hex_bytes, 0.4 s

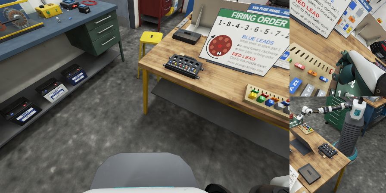R 767 454 334, -1 100 -1, 58 1 81, 15, tips 15 26 125, 15 68 125, 6 43 75, -10 40 66, -22 39 60. Base. Camera 531, 0 81 59, 100 0 0

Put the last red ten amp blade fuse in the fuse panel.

7F180A99D7DE7F77E3D9A800800800800800800800800800800800800800800800800800800
